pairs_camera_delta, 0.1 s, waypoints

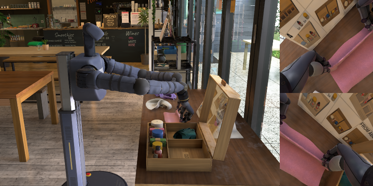R 269 174 1758, -40 88 26, 92 37 15, 0, tips 16 40 125, 25 51 126, 5 50 126, -10 43 56, -22 42 51. L 271 111 1962, -39 86 33, -91 -42 1, 0, tips 14 -42 126, 24 -53 126, 4 -52 126, -10 -43 56, -22 -42 51. Base. Camera 743, -2 -95 -30

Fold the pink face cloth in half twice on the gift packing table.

R: position x=+7 y=+13 z=+4 rotation rx=-0.2 ry=-0.3 rz=+1.0 thumb thumb_x=+1 thumb_y=+23 thumb_z=-10 index index_x=-4 index_y=-11 index_z=-5 middle middle_x=+0 middle_y=-13 middle_z=-7 ring ring_x=+0 ring_y=+0 ring_z=+0 little little_x=+0 little_y=+0 little_z=+0 | L: position x=+6 y=+14 z=+4 rotation rx=+0.3 ry=-0.3 rz=+1.0 thumb thumb_x=+4 thumb_y=-26 thumb_z=-10 index index_x=-3 index_y=+13 index_z=-6 middle middle_x=+1 middle_y=+11 middle_z=-6 ring ring_x=+0 ring_y=+0 ring_z=+0 little little_x=+0 little_y=+0 little_z=+0 | base forward=+0 left=+0 turn_left=+0.0
